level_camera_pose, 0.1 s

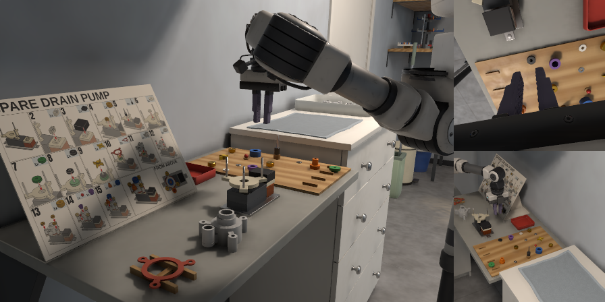R 91 180 1015, -1 100 0, -84 0 55, 18. Base. Camera 363, 0 26 97, 100 -1 0
R523545504499600500416500555018 B500500500

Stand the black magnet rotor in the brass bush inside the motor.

R527547517499600500416499555018
